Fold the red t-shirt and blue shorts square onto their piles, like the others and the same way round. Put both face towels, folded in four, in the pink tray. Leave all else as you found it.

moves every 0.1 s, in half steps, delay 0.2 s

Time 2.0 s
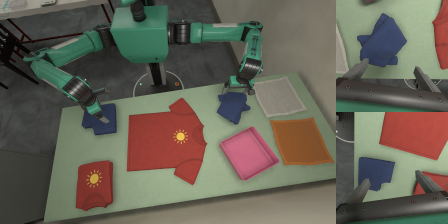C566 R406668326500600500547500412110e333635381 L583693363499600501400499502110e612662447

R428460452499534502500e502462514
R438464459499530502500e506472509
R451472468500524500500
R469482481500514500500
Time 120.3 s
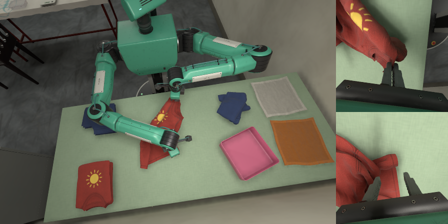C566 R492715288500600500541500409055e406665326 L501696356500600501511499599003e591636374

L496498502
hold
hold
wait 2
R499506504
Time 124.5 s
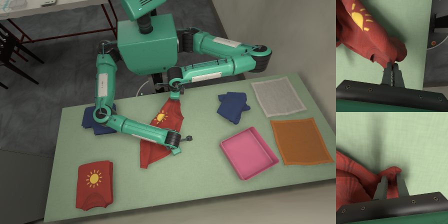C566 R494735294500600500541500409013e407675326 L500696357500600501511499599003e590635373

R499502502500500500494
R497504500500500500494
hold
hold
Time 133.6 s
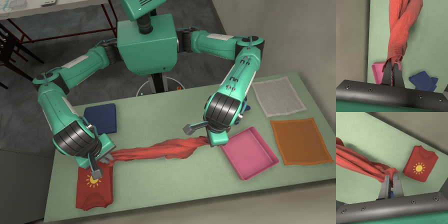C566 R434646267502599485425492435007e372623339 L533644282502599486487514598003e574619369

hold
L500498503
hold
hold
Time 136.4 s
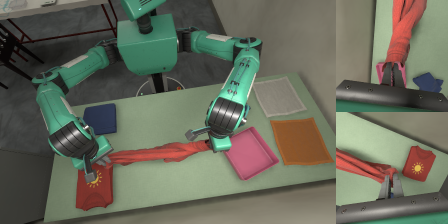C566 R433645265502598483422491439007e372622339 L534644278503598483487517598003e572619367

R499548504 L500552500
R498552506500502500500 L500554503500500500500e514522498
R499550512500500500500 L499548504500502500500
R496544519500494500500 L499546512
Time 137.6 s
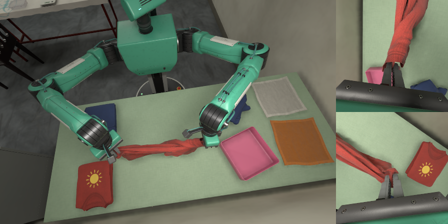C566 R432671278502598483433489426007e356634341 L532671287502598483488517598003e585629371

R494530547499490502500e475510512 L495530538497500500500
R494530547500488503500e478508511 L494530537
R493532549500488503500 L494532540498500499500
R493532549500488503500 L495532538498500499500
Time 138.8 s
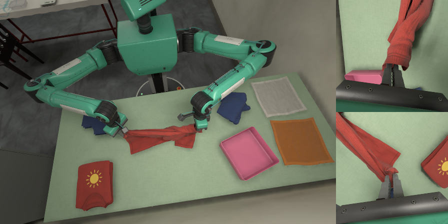C566 R428693306503598482452486414007e339643348 L529693310503598478488522597003e598637381

R493536544499492502500 L495536535497498498500
R493536544499492502500 L495534535
R493536544500492503500 L495534535497500500500
R493536544500492503500 L495536535
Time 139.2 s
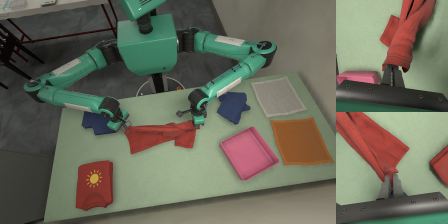C566 R427701315503598482457485411007e336646350 L527701317504597476488524596003e601640383

R493534544502492501500 L495536535497500500500
R493534544500492500500 L496534534e507512505
R493536544499492502500 L495534535497500500500e504506505
R495536545500492503500 L495534535498500499500e505508503
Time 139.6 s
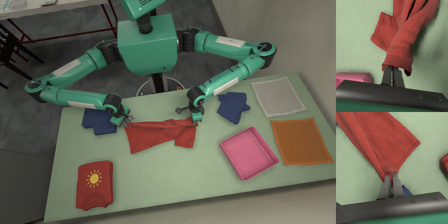C566 R426709324502598483462485409007e333649352 L526709324503597474488526596003e603643385

R496536544500492503500 L495534535497500498500e503516500
R495536543499490502500 L496534534
R493536544499490502500 L496534534497500500500
R493536544502492501500e493514503 L494532533497500500500
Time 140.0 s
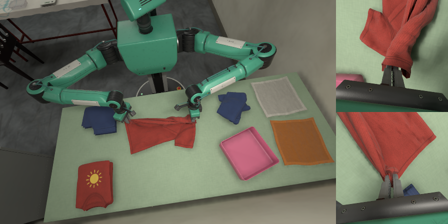C566 R425717333502598483468484407007e332653353 L525716331504596473488527595003e604645386

R495536543502492501500e497512500 L495534535497500500500
R495536543500492503500 L496534534496500499500
R495536543499492502500 L494532533
R495528535499494502500 L496526527
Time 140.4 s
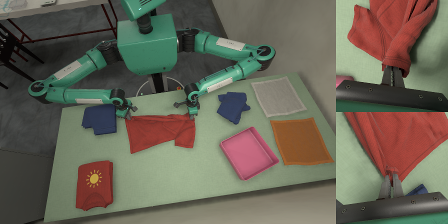C566 R424725342503598483474484405007e330656354 L524724338504596471488529595003e605649386

R496520527502494501500 L496518519
R497510515 L499508512
L499502504
hold
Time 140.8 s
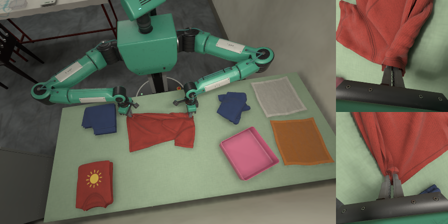C566 R423731349502598483479484404007e330660353 L523730344504595470488530595003e606653386

hold
hold
hold
L498484503502500501500
L497470505504500501500
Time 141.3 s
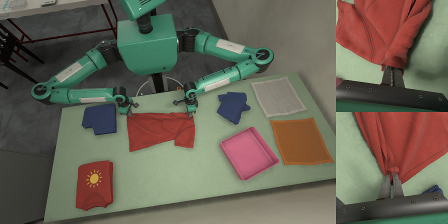C566 R423732349503599483479484404007e330660354 L523730344504595470488530595003e606653386

L496456509510498500500
L495450514514498500500
L493452517516500501500
L492462521516500501500e499476502
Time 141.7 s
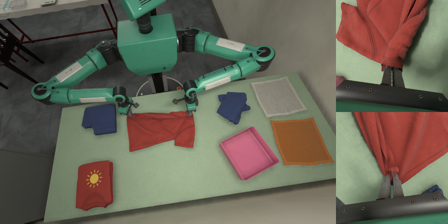C566 R423732349503599483479484404007e330660354 L522724345504597475488525596003e606650386

L492474526518500503500e496480499
L493486531519498504500
L495492543520500502500
L494494554520500502500
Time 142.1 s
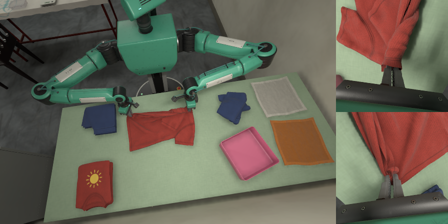C566 R423732349503599483479484404007e330660354 L520717350502599487487513598003e605645387

L495494560522500503500
R500500503 L495496560522500503500
L495502553519500501500
L493506544516500501500e500500497
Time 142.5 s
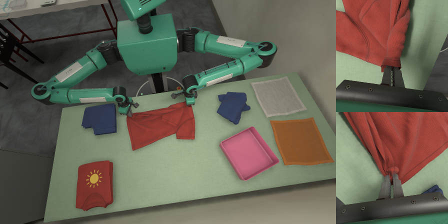C566 R423732349503599483479484404007e330660354 L519716360499600502487498599003e605645388

L494512540513500502500
L495520538510500502500
L496530537509500501500
L496536534509500501500
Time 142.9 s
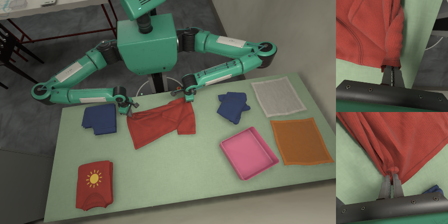C566 R423732349502599483479484404007e330660353 L518718369498599513487487598003e606646388

L495542531512500501500
L497546529510500502500
L497542522507500500500
L497532518504500501500
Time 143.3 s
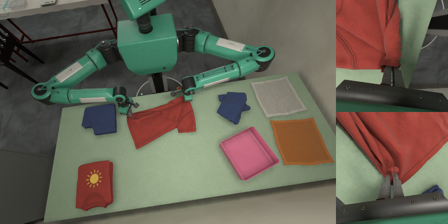C566 R423732349502599483479484404007e330660353 L517726376497598520487480597003e606651386

L499516509
hold
hold
L499498502503500500500
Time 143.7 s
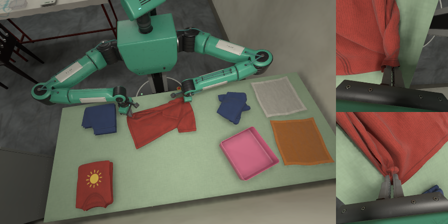C566 R423732349502599483479484404007e330660353 L517732379497597523488477597003e606655385

hold
hold
hold
hold
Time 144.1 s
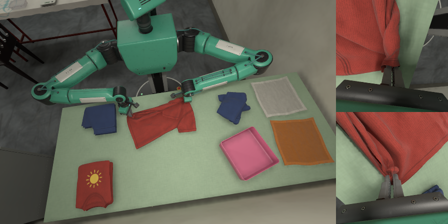C566 R423732349502599483479484404007e330660353 L517732379497597524487476596003e605655385

R499498502500500500521 L500500503500500500524
hold
hold
hold
hold
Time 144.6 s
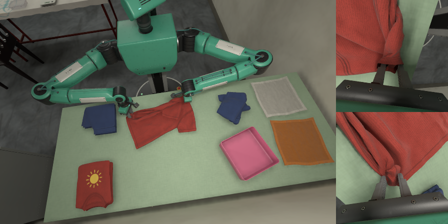C566 R423732349502599483479484404028e330660354 L517732379497597524487476596027e605655385

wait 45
L499498502500500500503
R502490501500500500503 L499488502e502488501
R500474500500500500510 L499472502500500500509e504480505
R499456502 L500456503e501474508
R499444502498500499503 L500444503
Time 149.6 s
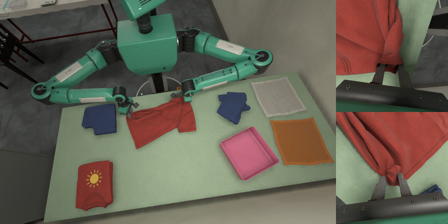C566 R423730349502599483479484403038e330660353 L516730379497597524487476596037e605654385

R502450501500494500500 L500450500496498499500
R501466498503486502503 L501468498494494498503
R503480492505480503500 L503480495494492498500
R504486483505476503503 L503484492494490498500
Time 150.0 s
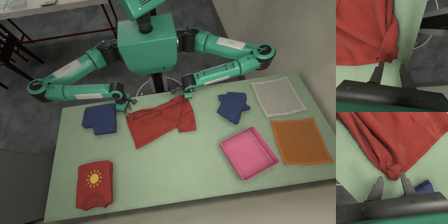C566 R423721349503599484482484403044e329655355 L516721379497598522486478597040e606649387

R507486476505474503500e506488495 L502486490491490499500
R509486467505474503503e510484492 L505488486490492498500
R511488456505474503500 L507488483490492498500
R514490449506474502503 L508490479492490497503
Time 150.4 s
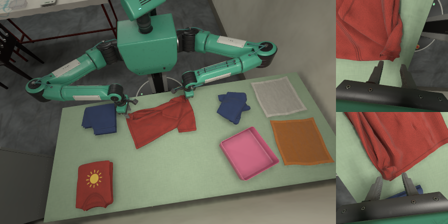C566 R424717345503599488500488401050e330653355 L517717376497599516479483596040e607647389

R514492442506474502500 L508490474492490497500
R514492434505474503503 L508492474492490497500
R517494427505474503500 L511494471491490499500
R519494421505474503503 L511494466491490499500e501490506
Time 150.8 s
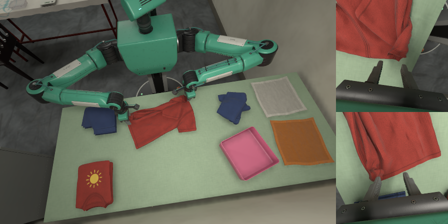C566 R427716333503600493519492402056e333651352 L519716371498599510473490596043e607646391

R519494413505474503500 L512494465490490498500e502494504
R521494407505474503500 L511496464490490498503e502498501
R520498416503478502500 L510498468492492497500
R517498431502482501500 L510498472494494498500
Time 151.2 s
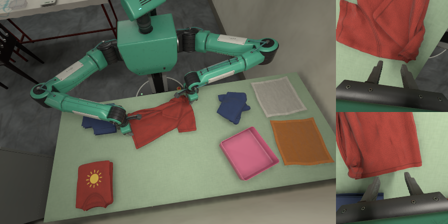C566 R431715315501600498537498407059e340651346 L521715364499600503466497594045e608644392

R510498458502490501500 L506498485
R504496483500496500500
hold
R498498503
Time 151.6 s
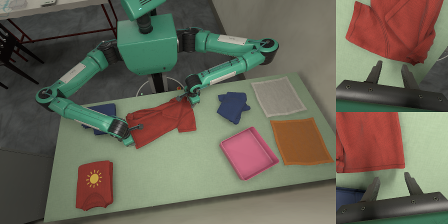C566 R434715303500600501547501412059e348652340 L523715359500600500462500593046e608644392

L499498502
hold
hold
L497498500
hold
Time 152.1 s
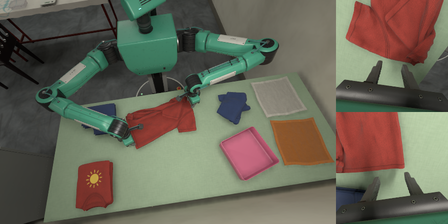C566 R434715303500600500548500412059e348652340 L523715359500600500462500593046e608644392

hold
hold
B498500500
B490500500
B476500500
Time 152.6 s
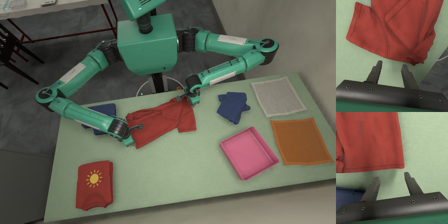C566 R434715303500600500547500412059e348652340 L523715359500600500462500593046e608644392

B467500500
B469500500
B483500500
hold
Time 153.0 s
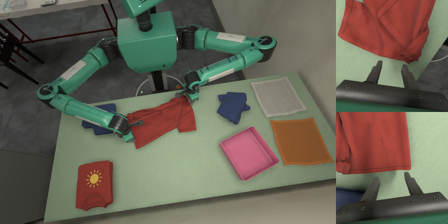C566 R433715311500600500547500412059e347652349 L522715367500600500462500593046e607644400

hold
hold
hold
hold
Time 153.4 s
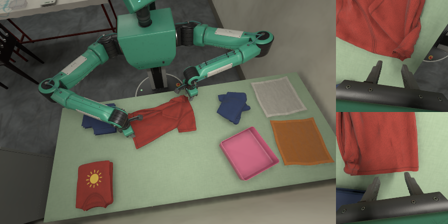C566 R432715314500600500548500412059e347652353 L521715370500600500462499593046e606645404

hold
hold
L500500500
hold
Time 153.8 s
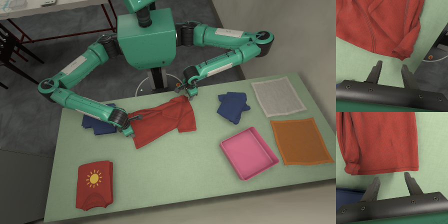C566 R432714315500600500547500412059e347652353 L521714371500600500462500593046e606644404

hold
R499500502 L501502496500498500500
R500502500 L502506490500496500500
R498506499500502500500 L506512485500494500500
R498506499 L507516480500494500500
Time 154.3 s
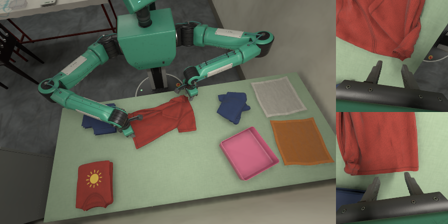C566 R432715315500600500547500412059e347652353 L522715371500600500462500592046e606645404

R497508500500502500500 L507518480500492500500
R500510500500502500497 L505520482500492500500
R500512500 L504520483498492499500
R500512500500502500500 L504520483498492499500
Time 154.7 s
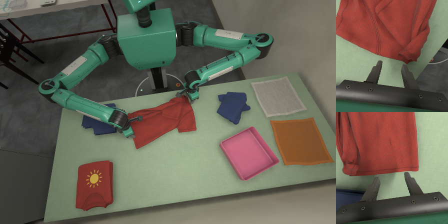C566 R432716315500600500546500411059e347653353 L523718367500600500458499591046e606647403

R497514500 L504522488500492500500
R497514500500502500500 L502522490500492500500
R499514502 L503522492500492500500
R499516502 L501524496500494500500
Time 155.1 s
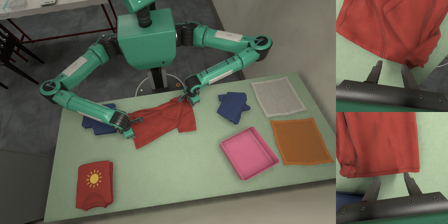C566 R432719314500600500545500411056e347654352 L524723363500600500452500588046e606649402

R500520503 L501528496
R499522502 L500530497497498500500e494508491
R499522502 L500530497
R499522502 L498524499500500500500
